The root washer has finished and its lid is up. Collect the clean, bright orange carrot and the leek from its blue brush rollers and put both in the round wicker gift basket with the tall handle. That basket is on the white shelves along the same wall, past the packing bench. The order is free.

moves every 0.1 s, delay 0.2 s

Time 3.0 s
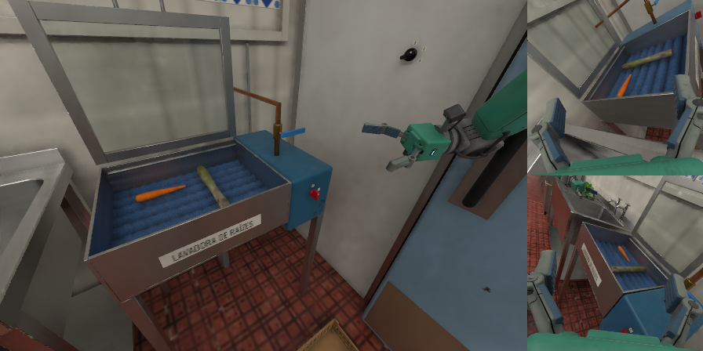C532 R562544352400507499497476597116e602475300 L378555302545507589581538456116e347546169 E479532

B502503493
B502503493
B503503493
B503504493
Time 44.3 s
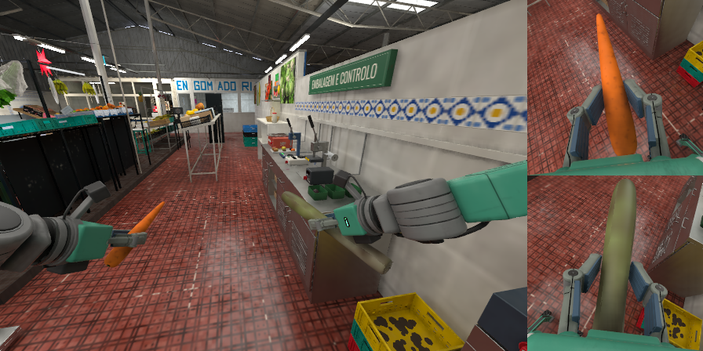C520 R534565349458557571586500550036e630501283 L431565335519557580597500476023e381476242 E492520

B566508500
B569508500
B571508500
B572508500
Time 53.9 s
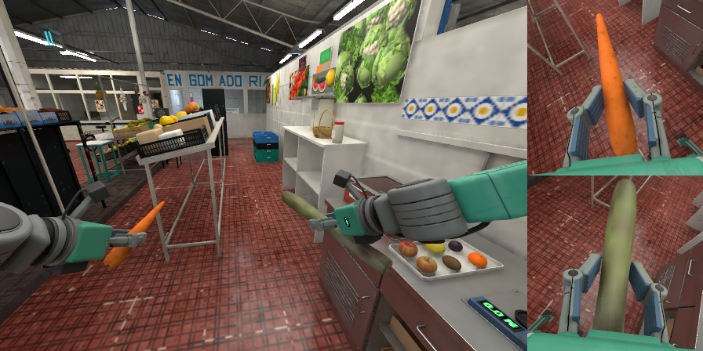C520 R534565349458557571586500550036e630501282 L431565334519557580597500476023e382476240 E492520

hold
B503501500
B506501498
B513501496
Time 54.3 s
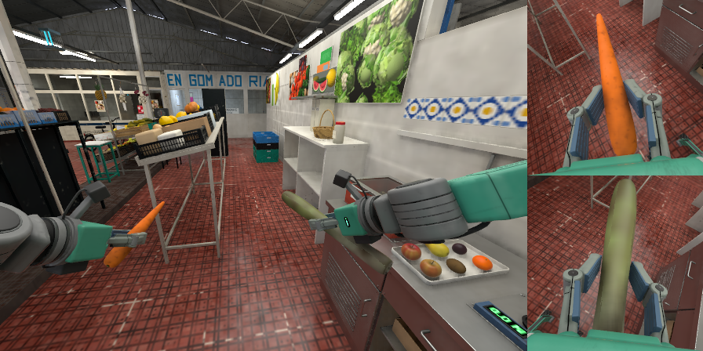C520 R534565349458557571586500550036e630501283 L431565334519557580597500476023e381476242 E492520

B519501494
B526502493
B531502491
B537502489
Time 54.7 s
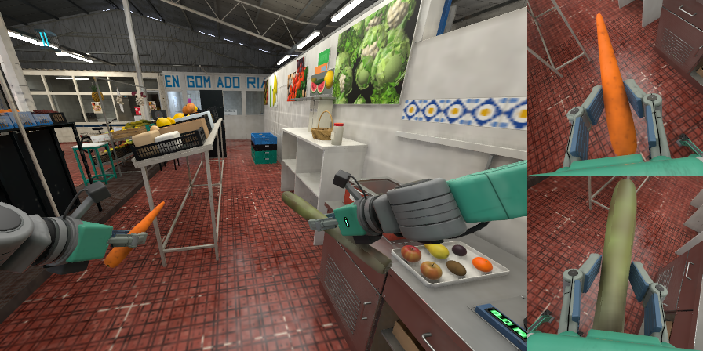C520 R534565349458557571586500550036e629501284 L431565335519557580597500476023e381477243 E492520

B543502487
B548503486
B553503485
B557503483
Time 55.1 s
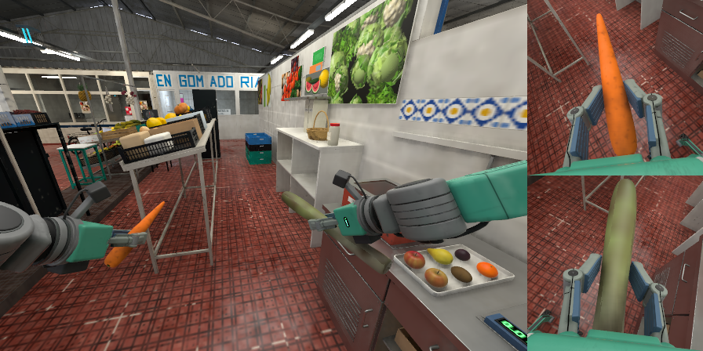C520 R534564349458557571586500550036e630501284 L431565335519557580597500476023e381476243 E492520

B561503482
B565504481
B568504480
B572504478
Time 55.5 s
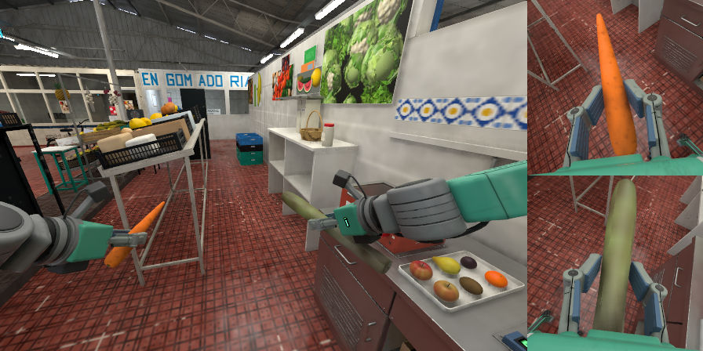C520 R534565349458557571586500550036e630501284 L431565335519557580597500476023e381476243 E492520

B574503478
B576504478
B577504477
B578504477
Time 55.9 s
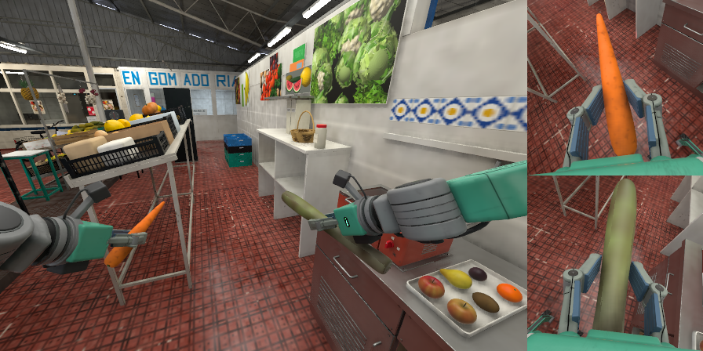C520 R534565349459557571586500550036e630501283 L431565335519557580597500476023e382476242 E492520

B579504477
B578504477
B578504477
B577503477
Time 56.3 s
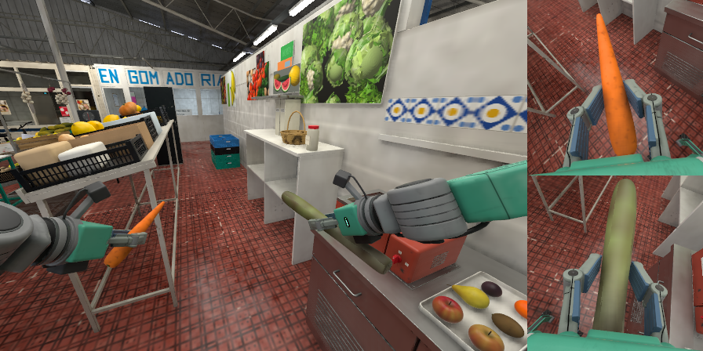C520 R534565349458557571586500550036e630501283 L431565335519557580597500476023e382476242 E492520

B576504478
B574504478
B571504479
B568503480
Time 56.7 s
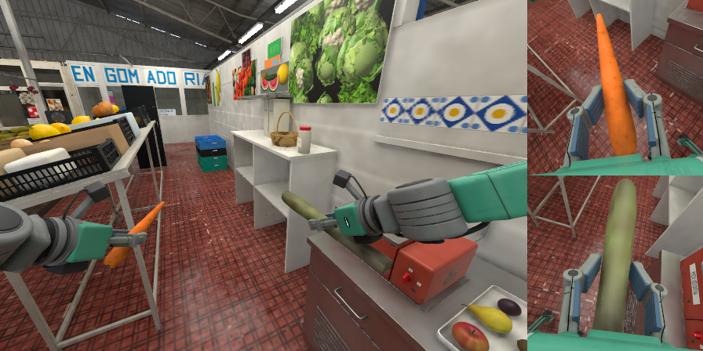C520 R534565349458557571586500550036e630501283 L431565334519557580597500476023e381476242 E492520

B564503481
B561503482
B556503483
B552503485
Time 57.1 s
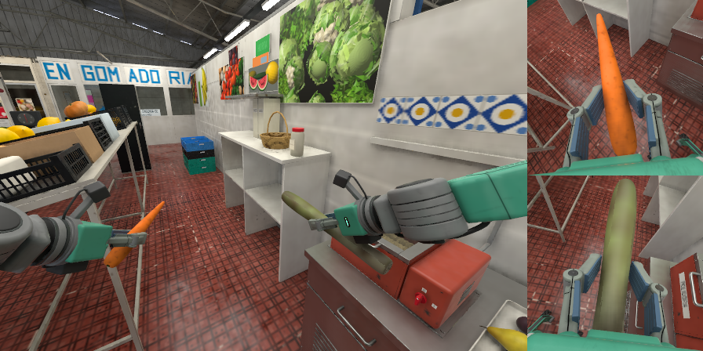C520 R534565349458557571586500550036e630501283 L431565334519557580597500476023e382476242 E492520

B547503486
B542503488
B536502489
B530502491
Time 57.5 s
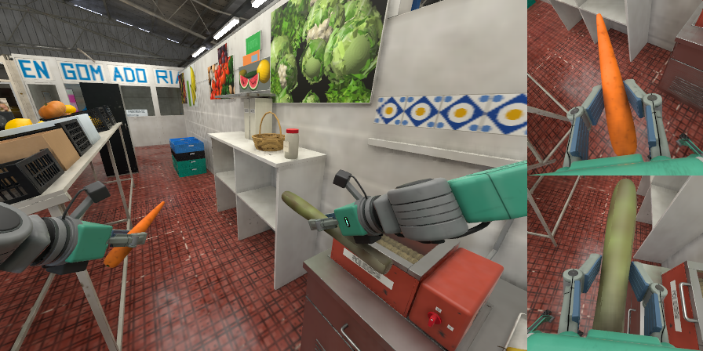C520 R534565349458557571586500550036e630501283 L431565334519557580597500476023e381476241 E492520

B524501493
B519501494
B513501496
hold
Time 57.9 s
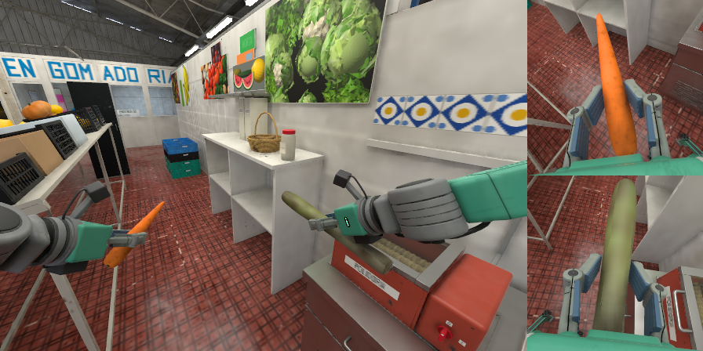C520 R534565349458557571586500550036e630501283 L431565334519557580597500476023e382476241 E492520

hold
hold
hold
hold
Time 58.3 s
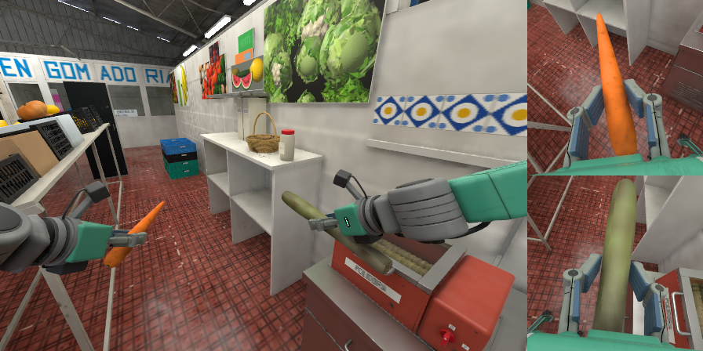C520 R534564349458557571586500550036e630501283 L431565334519557580597500476023e381476242 E492520

hold
hold
hold
R499493495 L503495498500501500500
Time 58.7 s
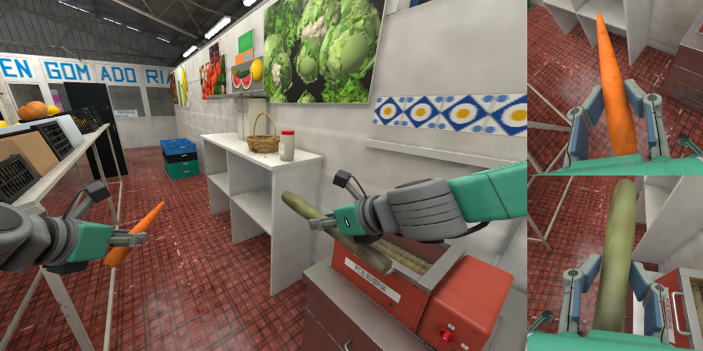C520 R534565349458557571586500550036e630501283 L431565335519557580597500476023e381476242 E492520

R499487493 L506492499499502500500
R498477488 L512487501498504501500
R497469484 L517483502496506502500
R495459479 L524477503495508502500
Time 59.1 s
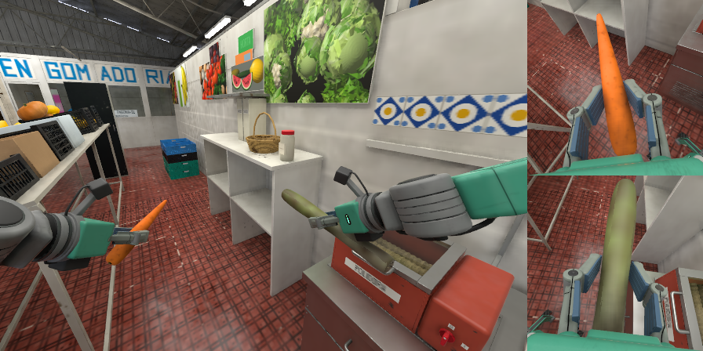C520 R534560347459557571586500550036e630498280 L434563335521559578596500473023e385474241 E492520

R495453477 L529472504495510502500
R495450475e503486477 L531470504495511502500
R494451476e509501488 L530471505494511502500
R495456479e510509497 L526475505495509502500
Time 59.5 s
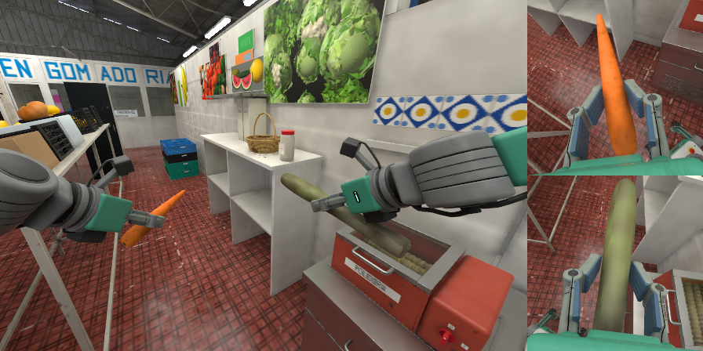C520 R532545340459557571586500550036e629490272 L443554337528564571593501463023e396467239 E492520

R496464483499499500500e507509502 L521480504496507502500
R497474488e505508504 L514485502497505501500
R497482491e502505504 L508490500498504500500
R497491495e500503503 L502495499
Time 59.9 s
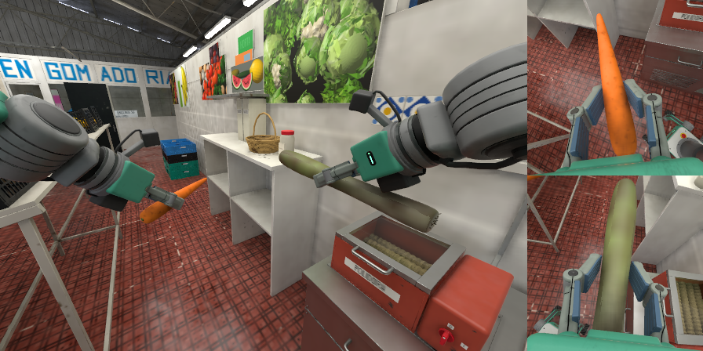C520 R530528331458557570586500551036e633492269 L454545339534570562587500452023e415461236 E492520

hold
hold
hold
hold
